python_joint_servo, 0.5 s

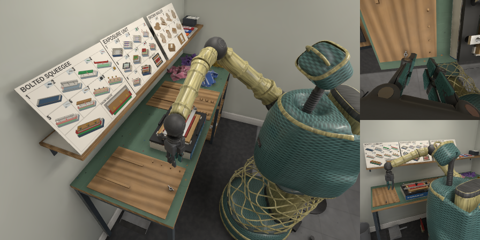R joints 128 5 65 93 -51 -71 112, 656 198 179, 0 0 -100, -63 -78 1, 28. Torso joints 492. Camera 602 747 937, 4 -74 -68, -100 -8 2
arm.servo_j([2.227, 0.085, 1.127, 1.624, -0.892, -1.245, 1.952])
arm.gripper.move(0.028)
torso.move(0.492)

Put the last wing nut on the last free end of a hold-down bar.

arm.servo_j([2.124, -0.045, 1.100, 1.522, -0.945, -1.177, 1.932])
